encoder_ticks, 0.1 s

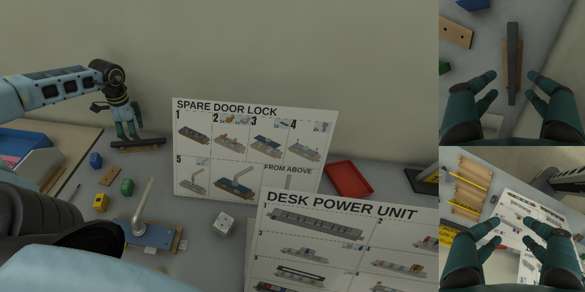R joints 115 80 -81 122 -67 115 93, 340 -319 348, 0 0 -100, -71 71 0, 35, tips 19 -26 131, 19 26 131, -19 26 131, -19 -26 131. L joints 102 86 -119 86 -88 73 35, 410 533 81, 0 0 -100, 82 57 0, 48, tips 19 32 131, 19 -32 131, -19 -32 131, -19 32 131. Torso joints 706. Base. Head 29 50. Camera 120 37 601, 56 30 -77, 48 -88 0
3358,2961,1121,3438,1284,3356,3102,35,19,-26,131,19,26,131,-19,26,131,-19,-26,131,3210,3021,692,3032,1049,2880,2444,48,19,32,131,19,-32,131,-19,-32,131,-19,32,131,706,0,0,2048,2373,2621

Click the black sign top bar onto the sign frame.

3358,2960,1121,3438,1284,3356,3102,36,19,-27,130,19,26,131,-19,27,131,-19,-27,131,3178,3004,678,3015,1058,2833,2439,37,19,27,131,19,-26,131,-19,-26,131,-19,26,131,706,0,0,2048,2373,2621
